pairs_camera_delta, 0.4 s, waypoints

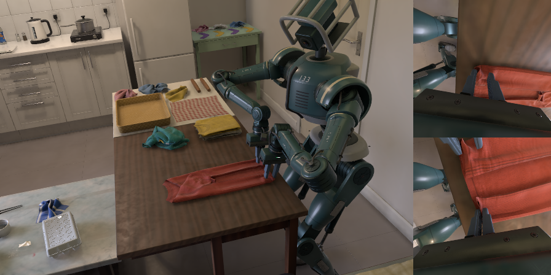R 229 98 1565, 1 95 31, -97 9 -23, 5. L 256 149 1453, -10 82 56, -97 5 -24, 25. Base. Camera 1656, -9 -87 -48

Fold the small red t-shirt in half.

R: position x=+0 y=+0 z=+0 rotation rx=-0.1 ry=-0.3 rz=-0.2 grip=+2 | L: position x=+7 y=-11 z=-4 rotation rx=-1.0 ry=-0.3 rz=+0.8 grip=+13 | base forward=+0 left=+0 turn_left=+0.0
